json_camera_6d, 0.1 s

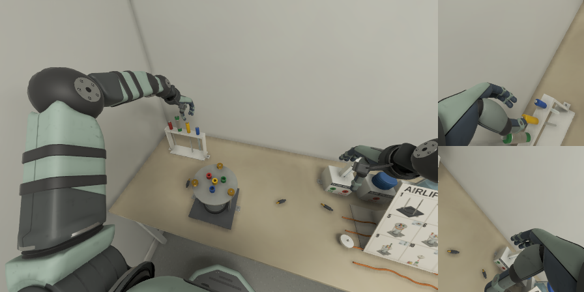R 349 69 423, 0 67 74, 27 -71 65, 81, tips 13 -10 103, 18 89 104, 3 90 105, -11 90 102. L -141 -138 711, -1 68 73, -50 63 -59, 32, tips 12 -17 105, 20 -62 106, 5 -61 105, -8 -34 56. Base. Camera 717, 0 -68 -73
{"right": {"position": [0.349, 0.069, 0.423], "rotation": [-0.962, -0.202, 0.186, 0.275, -0.711, 0.647], "gripper": 0.081, "thumb": [0.013, -0.010, 0.103], "index": [0.018, 0.089, 0.104], "middle": [0.003, 0.090, 0.105], "ring": [-0.011, 0.090, 0.102]}, "left": {"position": [-0.141, -0.138, 0.711], "rotation": [0.867, 0.370, -0.334, -0.498, 0.632, -0.594], "gripper": 0.032, "thumb": [0.012, -0.017, 0.105], "index": [0.020, -0.062, 0.106], "middle": [0.005, -0.061, 0.105], "ring": [-0.008, -0.034, 0.056]}, "base": [0.000, 0.000, 0.000]}

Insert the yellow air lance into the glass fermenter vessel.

{"right": {"position": [0.349, 0.069, 0.423], "rotation": [-0.962, -0.202, 0.186, 0.275, -0.711, 0.647], "gripper": 0.081, "thumb": [0.013, -0.010, 0.103], "index": [0.018, 0.089, 0.104], "middle": [0.003, 0.090, 0.105], "ring": [-0.011, 0.090, 0.102]}, "left": {"position": [-0.154, -0.146, 0.732], "rotation": [0.952, 0.233, -0.201, -0.307, 0.698, -0.647], "gripper": 0.032, "thumb": [0.013, -0.016, 0.105], "index": [0.020, -0.062, 0.106], "middle": [0.005, -0.061, 0.105], "ring": [-0.008, -0.034, 0.056]}, "base": [0.000, 0.000, 0.000]}
